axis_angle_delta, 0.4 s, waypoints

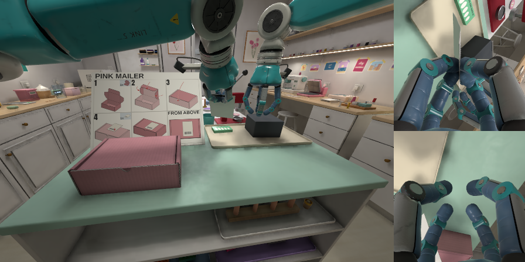R 544 -239 156, 0 0 -100, -90 43 0, 26, tips 0 -20 123, 20 0 123, 0 20 123, -20 0 123. L 535 -113 202, 65 -29 -71, 75 43 50, 2, tips 0 8 122, 7 0 122, 0 -7 122, -8 0 121. Base. Head -6 24. Camera 168 -9 265, 91 -9 -41, -10 -100 0

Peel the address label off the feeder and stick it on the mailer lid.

right position: 0.0 0.0 0.0; gripper: 2.6; thumb: 0.0 -0.1 -0.1; index: 0.0 0.0 0.0; middle: 0.0 0.0 0.0; ring: 0.0 0.0 0.0
left position: 0.0 0.0 0.0; rotation: 0.15 -0.08 -0.99 0.5; gripper: 0.0; thumb: 0.1 -0.4 -0.3; index: -0.9 0.0 -0.5; middle: 0.0 0.8 -0.5; ring: 0.5 0.3 -0.3
base: 1.3 -0.9 11.7
